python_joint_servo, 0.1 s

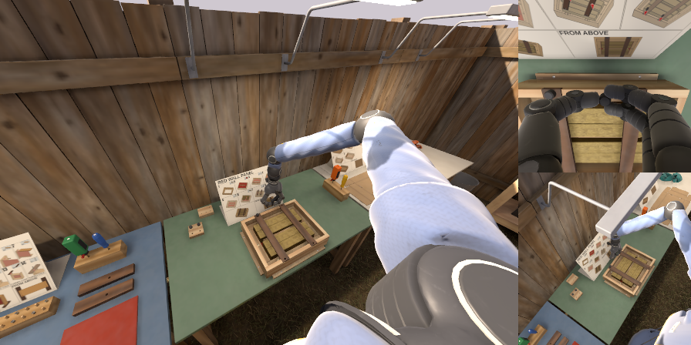R joints 92 52 -123 90 -59 1 -138, 762 -476 120, 0 0 -100, -7 -100 0, 6, tips 0 -19 159, 15 8 159, -15 10 160. Torso joints 906. Base. Camera 135 -51 936, 71 -37 -60, -47 -88 0
arm.servo_j([1.606, 0.905, -2.147, 1.563, -1.022, 0.018, -2.414])
arm.gripper.move(0.006)
arm.move_thumb(0.000, -0.019, 0.159)
arm.move_index(0.015, 0.008, 0.159)
arm.move_middle(-0.015, 0.010, 0.160)
torso.move(0.906)
base.move(0.000, 0.000, 0.000)

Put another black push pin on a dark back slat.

arm.servo_j([1.612, 0.953, -2.160, 1.538, -1.022, 0.031, -2.492])
arm.gripper.move(0.000)
arm.move_thumb(0.000, -0.016, 0.158)
arm.move_index(0.015, 0.006, 0.158)
arm.move_middle(-0.015, 0.005, 0.158)
torso.move(0.909)
